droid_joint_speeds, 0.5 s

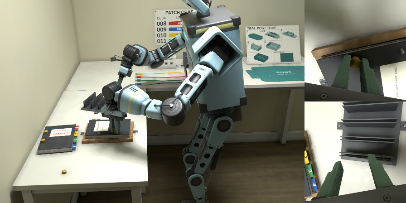R joints 58 19 -53 107 -144 97 66, 486 -53 985, 41 17 -90, -5 -98 -20, 45. L joints 54 40 -45 92 -123 100 99, 479 295 903, 0 0 -100, 89 -45 0, 18. Torso joints 508. Base. Camera 317 1637 1692, -1 -90 -43, -100 3 -2

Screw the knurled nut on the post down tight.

[0.00, 0.00, 0.00, 0.00, 0.00, 0.00, 0.00, 0.59, 0.12, 0.08, -0.21, 0.00, 0.13, -0.11, -1.24, 1.00, 0.000, 0.000, 0.000, 0.000]
